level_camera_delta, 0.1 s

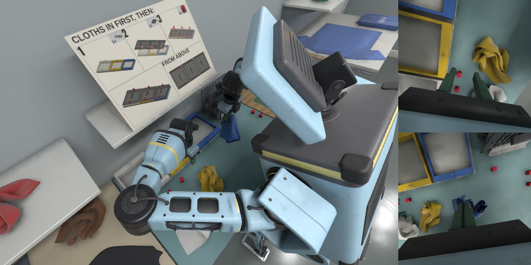R 76 603 593, -9 99 10, 69 -1 72, 4. L -108 689 431, 0 100 -1, 72 -1 -69, 40. Base. Camera 821, -7 76 65, 100 9 0

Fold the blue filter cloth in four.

R500500500500500500498 L500500500 B499499500
